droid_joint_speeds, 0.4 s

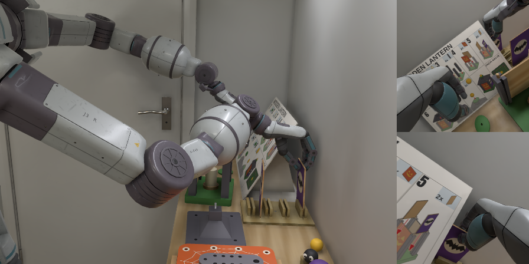R joints 61 0 -58 69 -12 -79 71, 863 130 982, 35 -11 -93, 89 -26 37, 0, tips 22 48 152, 30 67 154, 6 70 154. L joints 97 66 -107 87 89 -34 2, 737 462 990, 0 0 -100, -94 34 0, 16, tips 21 -39 153, 30 -76 155, 6 -76 155. Torso joints 561. Base. Camera 335 -972 1414, 17 95 -27, 98 -17 2

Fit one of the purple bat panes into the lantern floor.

[0.15, -0.05, 0.18, -0.02, 0.50, -0.27, -0.26, 1.00, 0.000, 0.000, 0.000, 0.000, 0.000, 0.000, 0.000, 0.000, 0.000, -0.01, -0.01, 0.00, -0.01, 0.01, 0.00, -0.01, 0.86, 0.000, 0.000, 0.000, 0.000, 0.000, 0.000, 0.000, 0.000, 0.000, 0.001, 0.000, 0.000, 0.000]
